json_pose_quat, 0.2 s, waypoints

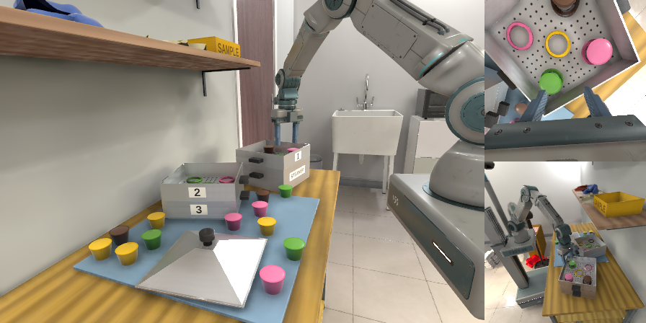R 424 -461 181, 2 -3 -100, -83 -55 0, 63. Camera 402 543 382, 18 -95 -27, -98 -18 -4
{"arm": {"position": [0.424, -0.461, 0.181], "rotation": [0.007, 0.882, -0.472, 0.015], "gripper": 0.063}}

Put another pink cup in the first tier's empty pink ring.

{"arm": {"position": [0.438, -0.406, 0.184], "rotation": [0.007, 0.912, -0.410, 0.024]}}
